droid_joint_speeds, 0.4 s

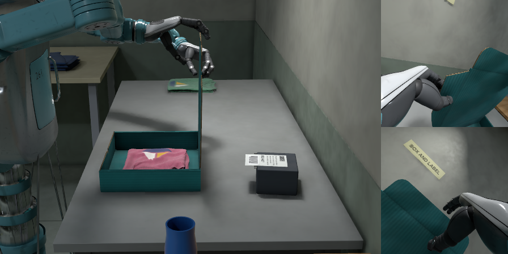R joints 117 17 -111 118 18 -93 112, 562 -31 374, 74 -1 -67, 67 -1 74, 80, tips 15 -1 125, 21 94 126, 4 94 125. L joints 70 56 -71 93 109 -26 34, 580 163 254, -1 -87 -50, -100 1 0, 9, tips 15 -36 124, 21 -60 125, 4 -61 125. Torso joints 331. Base. Camera 533 -1470 681, 1 94 -35, 100 -2 -1

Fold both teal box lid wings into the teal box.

[0.00, 0.00, 0.00, 0.00, 0.00, 0.00, 0.00, 0.17, 0.000, 0.000, 0.000, 0.000, 0.000, 0.000, 0.000, 0.000, 0.000, 0.00, 0.00, 0.00, 0.00, 0.00, 0.00, 0.00, 0.96, 0.000, -0.006, 0.001, 0.000, 0.009, 0.001, 0.000, 0.005, 0.001, 0.000, 0.000, 0.000, 0.000]
